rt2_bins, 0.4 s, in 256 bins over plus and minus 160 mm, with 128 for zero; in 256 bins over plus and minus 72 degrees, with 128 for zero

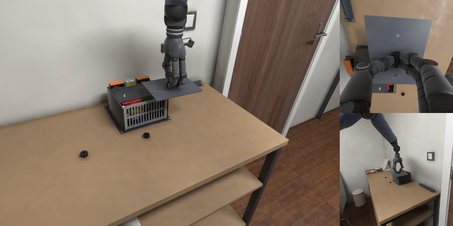R 874 -163 985, 0 0 -100, -100 7 0, 9, tips 0 -16 175, 15 16 177, -15 16 177. Base. Camera 187 274 1388, 70 -44 -56, -51 -86 4

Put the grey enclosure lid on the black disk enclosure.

0 166 191 123 128 127 132 255 128 128 128 128 128 128 128 128 128 128 128 128
